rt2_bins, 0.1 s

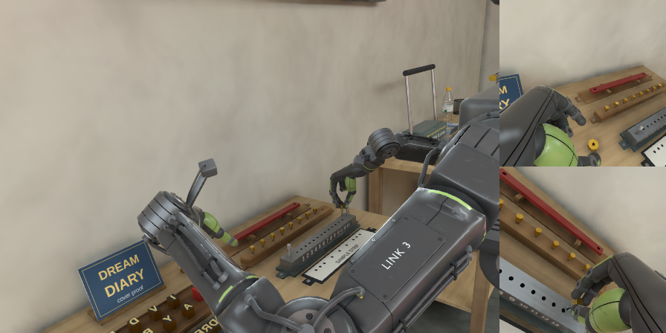R 468 -156 89, 5 0 -100, 100 1 5, 3, tips 15 39 124, 23 58 126, 6 57 125, -10 41 57, -21 41 52. L 469 304 183, -16 -69 -70, -97 23 0, 24, tips 15 -19 124, 15 -75 125, 6 -43 75, -10 -40 66, -21 -39 60. Base. Camera -66 756 538, 67 -68 -29, -73 -68 -8

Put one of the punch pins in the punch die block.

0 128 128 128 128 128 128 255 128 128 128 128 128 128 128 128 128 128 128 128 128 129 127 128 128 128 128 128 128 189 128 128 128 128 128 128 128 128 128 128 128 128 128 128 128 128 128 128
